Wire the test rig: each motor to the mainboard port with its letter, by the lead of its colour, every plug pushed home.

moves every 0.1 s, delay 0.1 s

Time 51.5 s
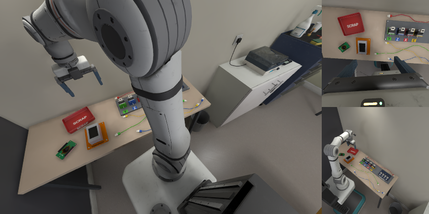C553 R421592346501600500581499559110e495514294 E464553

hold
B496500494
B487500479
R501499499 B475501458
B466501440
R502499500 B463501431
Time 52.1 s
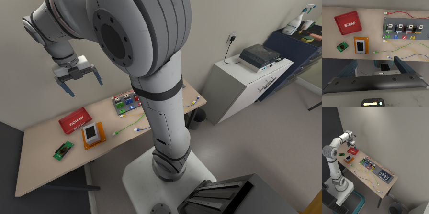C553 R421592346501600500581499559110e494514295 E464553

B466500429
B475500436
B488500453
hold
R498502502
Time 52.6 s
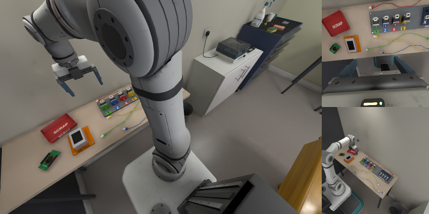C553 R421592346500600500581500559110e495514294 E464553

R498500498
R500499497
hold
hold
hold
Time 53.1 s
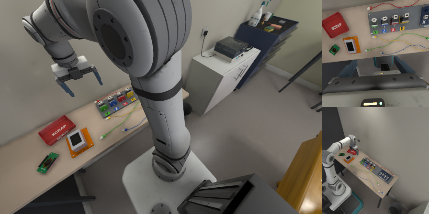C553 R421592346501600500581500559110e495514294 E464553

hold
B500500500 E502499
E519494
E548485
E578475
E594470
E587472
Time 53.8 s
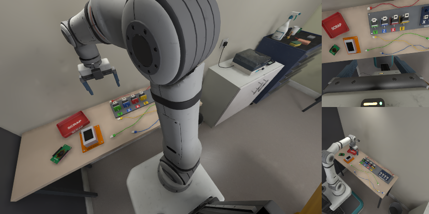C550 R444593358501600500591499542110e507515293 E475550

E560481
hold
hold
hold
hold
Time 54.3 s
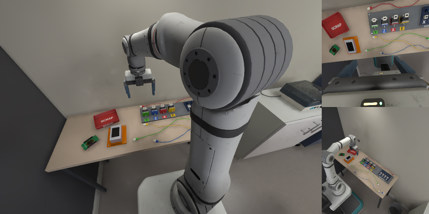C545 R478594367501600500598499518110e522516288 E489545

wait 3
R500503500e500503500
R500508500e500508500
R500515500e500515500
R500520500e500520500
R500525500e500523500
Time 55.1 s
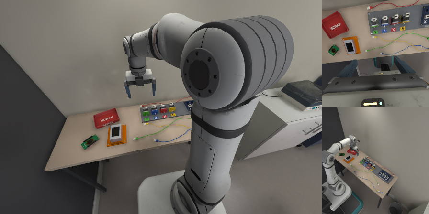C545 R478595367501600500598499517110e522516288 E490545

R500528500e500523501
R500526500e500522500
R500522500e500522500
R500521500e500522500
R500522499e500522500
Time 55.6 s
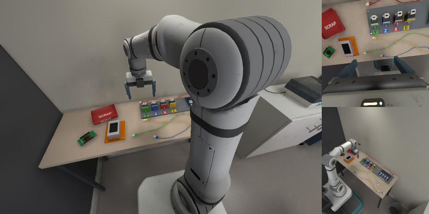C545 R478596367501600500598499517110e522516288 E490545

R500521500e500522500
R500521500e500522500
R500522500e500522500
R500523500e500522500
R500522500e500522500
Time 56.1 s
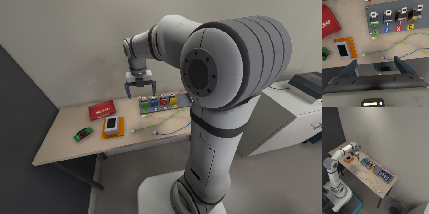C545 R478596367501600500598499517110e522518288 E490545

R500520500e500522499
R500521500e500522499
R500522500e500522500
R500522500e500522500
R500520500e500522499
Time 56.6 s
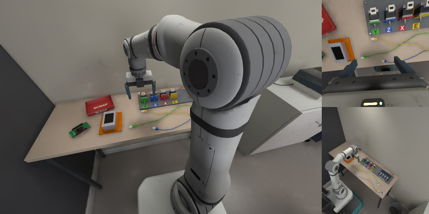C545 R478596367501600500598499517110e522516288 E490545

R500517500e501522499
R500512499e501518498
R501506499e501510499
hold
R500500501
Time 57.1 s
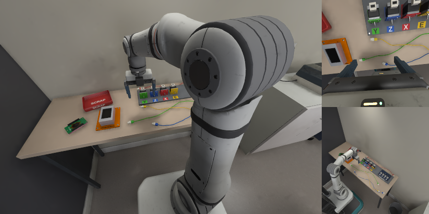C545 R479594367501600500598499517110e522516288 E490545

hold
hold
hold
R499498505503499501460
R497495513507499502460
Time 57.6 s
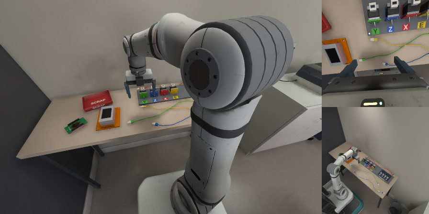C545 R478594367501600500598499518110e522516288 E490545

R493491525510498503460
R490489536512498503500
R488487545513497503460
R487486549514497503460
R487485550514497504462
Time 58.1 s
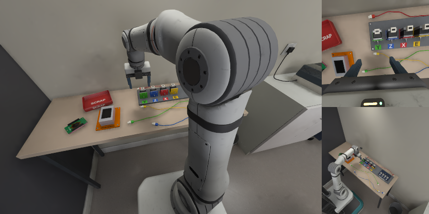C545 R474589384495598519598501522079e521517291 E490545

R487486550514498504500
R487485550514498504500
R486486549514498503500
R487488548514497503500
R488491545513497503500
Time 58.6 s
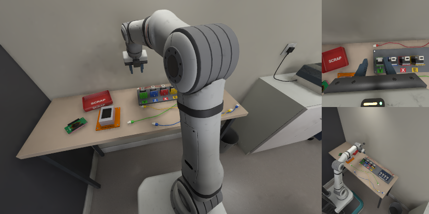C545 R468582409489591541597500526045e516520301 E490545

R490495538512498503500
R492499529510498503500
R495503518
R497505510
hold
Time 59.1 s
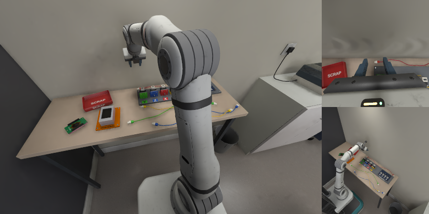C545 R464581424484583553596500529045e513524309 E490545

hold
R501500499
hold
hold
R500501500
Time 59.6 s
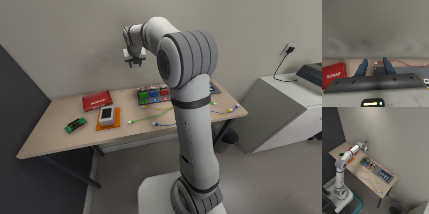C545 R464582425484583553596500529045e513524310 E490545

R500507500e500507500
R500515500e500515499
R500522499e500521499
R500526499e500522500
R500525500e500522500
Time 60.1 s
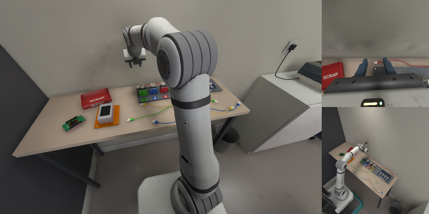C545 R464583424484583553596500529045e513523310 E490545

R500523500e500522500
R500522500e500522500
R500521500e500522500
R500522500e500522500
R500521500e500522500
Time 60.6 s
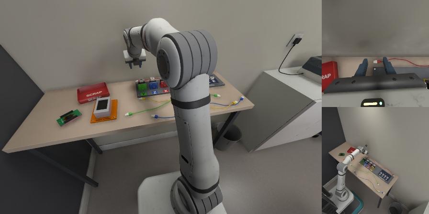C545 R464584425484583553596500529045e513523310 E490545

R500521500e500522500
R500520500e500522500
R500516500e500522499
Re500514499
R500501500
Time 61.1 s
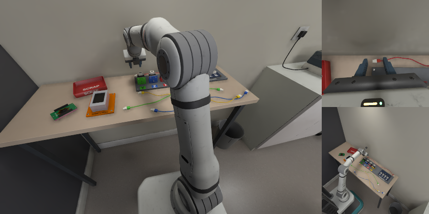C545 R464582425484583553596500529045e513523310 E490545

hold
hold
hold
hold
R500506501
R500513503
